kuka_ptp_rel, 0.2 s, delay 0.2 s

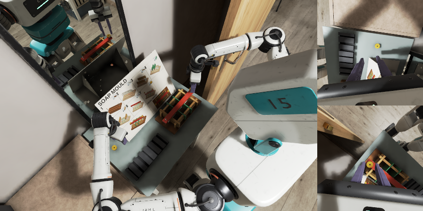R joints 106 30 -103 96 -76 85 -160, 469 -123 973, 0 0 -100, -68 74 0, 38. L joints 94 62 -86 95 -86 96 150, 477 354 973, 1 -3 -100, 89 46 0, 48. Torso joints 356. Base. Camera 114 339 1856, 39 -25 -89, -62 -78 -5

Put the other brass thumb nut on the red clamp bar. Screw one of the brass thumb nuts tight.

R: PTP_REL {A1 -0.02, A2 -0.04, A3 0.00, A4 -0.05, A5 0.00, A6 0.01, A7 -0.02}
L: PTP_REL {A1 -2.28, A2 -0.59, A3 -2.33, A4 -2.45, A5 -0.74, A6 -3.94, A7 -1.09}
